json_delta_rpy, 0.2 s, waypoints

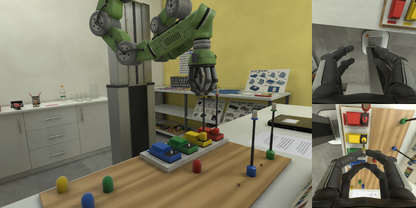R 391 -87 987, 0 0 -100, 100 -3 0, 5, tips 18 -10 145, 18 11 146, -18 6 145, -18 -4 145. L 221 180 993, 0 0 -100, -4 -100 0, 49, tips 18 33 147, 18 -32 147, -18 -32 147, -18 32 147. Base. Camera 727 -676 1057, -68 71 -17, 72 69 -3

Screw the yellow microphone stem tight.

{"right": {"position": {"x": -8.7, "y": 3.3, "z": -0.3}, "rotation": {"roll": 0.1, "pitch": 0.3, "yaw": -29.1}, "grip": 0.00, "thumb": {"thumb_x": 0.1, "thumb_y": 19.3, "thumb_z": -10.3}, "index": {"index_x": 0.0, "index_y": -29.0, "index_z": -16.9}, "middle": {"middle_x": 0.0, "middle_y": -27.5, "middle_z": -17.1}, "ring": {"ring_x": 0.0, "ring_y": 28.7, "ring_z": -18.6}}, "left": {"position": {"x": 0.1, "y": 0.1, "z": 0.2}, "thumb": {"thumb_x": 0.0, "thumb_y": 0.4, "thumb_z": 0.5}, "index": {"index_x": 0.0, "index_y": 0.1, "index_z": 0.3}, "middle": {"middle_x": 0.0, "middle_y": 0.1, "middle_z": 0.3}, "ring": {"ring_x": 0.0, "ring_y": -0.1, "ring_z": 0.3}}, "base": {"forward": 0.1, "left": 0.1, "turn_left": 0.0}}
